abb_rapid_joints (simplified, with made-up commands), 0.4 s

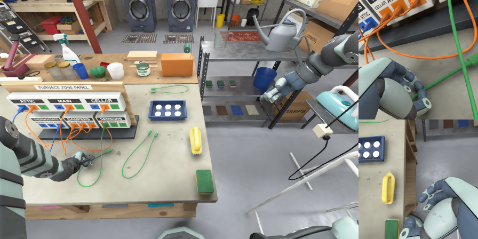R joints 167 43 4 92 34 -60 13, 461 -333 351, -19 80 -57, 59 -37 -72, 20, tips 14 17 91, 14 62 92, 5 37 62, -8 34 55. L joints 111 21 -14 101 -14 31 15, 514 366 -2, 16 -24 -96, -83 -56 0, 0, tips 15 -31 91, 16 -43 92, 6 -37 55, -8 -34 49. Torso joints 825. Base. Head -8 49. Camera 131 -12 676, 65 -10 -75, -15 -99 0
T_ROB_R: MoveAbsJ [166.8,43.1,3.8,91.7,34.2,-60.3,13.5], v10, fine, tool0;
T_ROB_R: g_MoveTo 19.7;
T_ROB_R: Set_thumb [13.6,17.1,90.5];
T_ROB_R: Set_index [13.5,62.2,91.8];
T_ROB_R: Set_middle [5.2,36.7,62.2];
T_ROB_R: Set_ring [-8.5,33.6,55.5];
T_ROB_L: MoveAbsJ [110.7,20.9,-14.2,100.8,-14.3,30.7,14.7], v10, fine, tool0;
T_ROB_L: g_MoveTo 0.0;
T_ROB_L: Set_thumb [14.8,-31.1,90.5];
T_ROB_L: Set_index [15.9,-42.7,92.0];
T_ROB_L: Set_middle [5.6,-36.7,54.8];
T_ROB_L: Set_ring [-8.3,-33.9,49.2];
Set_torso [825.2];
Set_base [0.0,0.0,0.0];
Set_head [-8.4,48.7];

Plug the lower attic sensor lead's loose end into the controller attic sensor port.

T_ROB_R: g_MoveTo 19.8;
T_ROB_R: Set_thumb [13.5,17.0,90.5];
T_ROB_R: Set_index [13.2,62.2,91.7];
T_ROB_R: Set_middle [5.2,36.7,62.3];
T_ROB_R: Set_ring [-8.5,33.5,56.2];
T_ROB_L: MoveAbsJ [111.2,20.8,-14.3,101.2,-14.2,30.6,14.6], v10, fine, tool0;
T_ROB_L: g_MoveTo 0.3;
T_ROB_L: Set_thumb [15.6,-38.2,87.2];
T_ROB_L: Set_index [17.9,-35.1,87.2];
T_ROB_L: Set_middle [5.6,-37.2,52.8];
T_ROB_L: Set_ring [-8.4,-35.8,46.9];
Set_base [0.0,0.2,0.0];
